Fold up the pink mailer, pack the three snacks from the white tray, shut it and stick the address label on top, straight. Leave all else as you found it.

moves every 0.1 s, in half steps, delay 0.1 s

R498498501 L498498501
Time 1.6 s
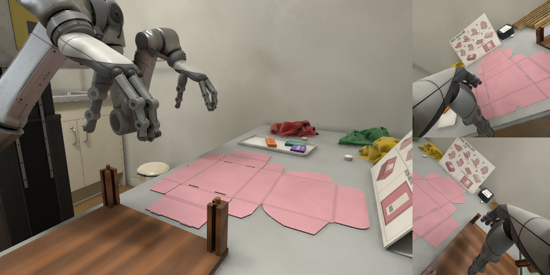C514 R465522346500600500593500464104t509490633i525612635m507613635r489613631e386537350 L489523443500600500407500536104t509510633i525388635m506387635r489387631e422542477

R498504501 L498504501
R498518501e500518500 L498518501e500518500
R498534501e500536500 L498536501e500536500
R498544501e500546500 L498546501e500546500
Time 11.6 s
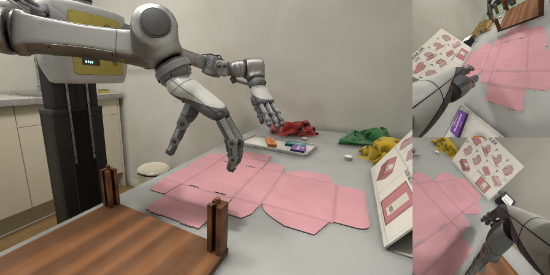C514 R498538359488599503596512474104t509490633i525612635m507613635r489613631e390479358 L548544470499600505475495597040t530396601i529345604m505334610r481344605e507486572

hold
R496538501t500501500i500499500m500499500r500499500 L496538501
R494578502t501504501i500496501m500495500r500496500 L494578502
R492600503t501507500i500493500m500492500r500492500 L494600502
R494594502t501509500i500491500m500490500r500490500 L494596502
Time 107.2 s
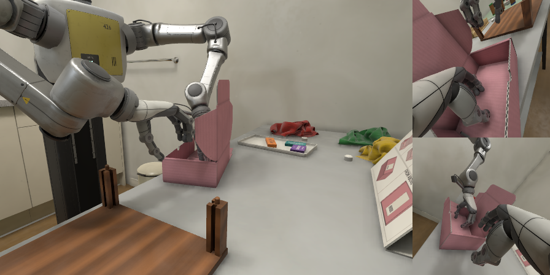C514 R478541387529591530563458565060t512513634i525589636m506589635r489589631e375464352 L498567432500600500460500592045t514478633i524416635m507417635r489415631e510456516

R506506515490476507500t501509500i500491500m500491500r500491500
R508506519487472509500t502510500i500490500m500490500r500490500
R508508519486472507500t502510500i500490500m500490500r500489500
R506508520486472507500t501509500i500494500m500495500r500493500
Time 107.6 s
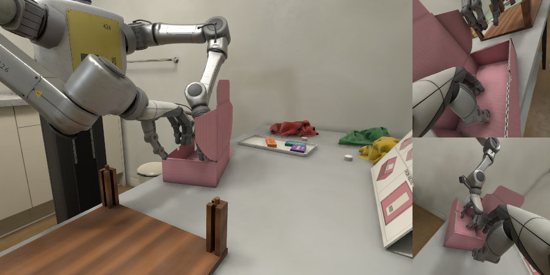C514 R479543390520594527553466578039t514523634i525578636m506578635r489578631e386460354 L498567432500600500460500592045t514478633i524416635m506417635r489415631e510456516

R506508520487470509500t501504500i500494500m500495500r500495500
R505506518487470509500t500502500i500495500m500496500r500497500
R505510518487472509500t500499500i500499500m500499500
R504518517488476508500t500504499i499497499m500499499
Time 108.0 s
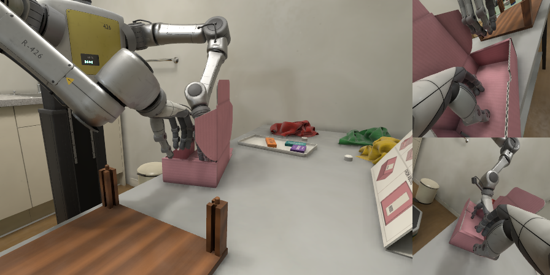C514 R480545393510597521536477590025t515529634i525570636m506571635r489571631e397457358 L498567432500600500460500592045t514478634i524416635m506417635r489415631e510456516

R505522514490482507500t500501500i500499500m500499500
R503514508t500499500i500499500m500500501
R501506504t500503500i500498500m500499500
R498508501t500500501i499500500m500499500e508504504
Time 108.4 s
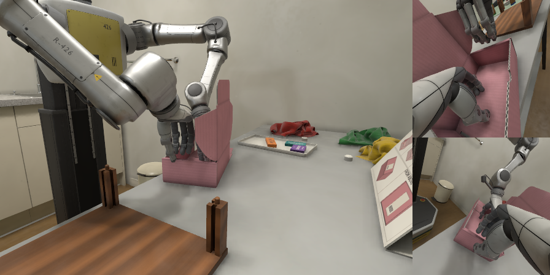C514 R480548395504598517527483595024t515530634i525569635m506571636r489571631e403458361 L498567432500600500460500592045t514478634i524416635m506417635r489415631e510456516

R498516501t500501500i500499500
R501518502i500501500
R501518502
R500518500
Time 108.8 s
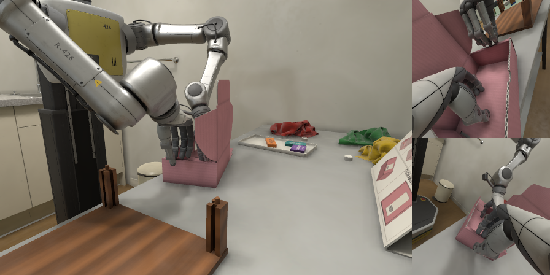C514 R480551395504598517527482595021t515531634i525568635m506569635r489571631e403459361 L498567432500600500460500592045t514478634i524416635m506417635r489415631e510456516

R500524500
R500524500i500502501
L496520505504500502500
Ri500503501
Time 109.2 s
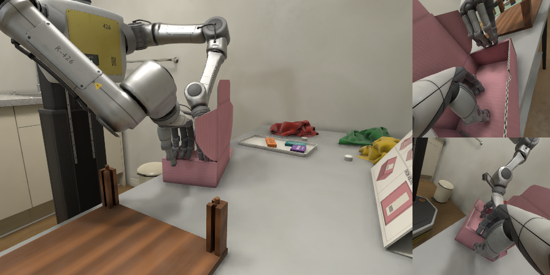C514 R480551395505598518527481594021t515532634i525568635m506569634r489571631e404460362 L498567432500600499460501592046t514478634i524416635m506416635r489415631e510456516

R499524498496500501500m500501502
hold
Ri500504502
R499520498t499496501i500508502m500506503r500503500
R499508498t499493501i500513502m500511503r500507500
R500488500t498490500i500518501m500516502r500510500
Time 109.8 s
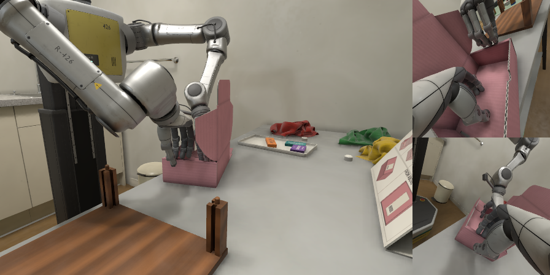C514 R480551395505598518527481595025t515529634i525570635m506570635r489573631e404460362 L498567432500600500460501592046t514478634i524416635m506416635r489415631e510456516

R503454508497506502500t498490499i500516499m500520501r500511500
R506434515497512502500t499492499i500505499m500511499
R509452528492522503500i500499500m500501499
R514484534492530506500t500498500i500497500m500496499
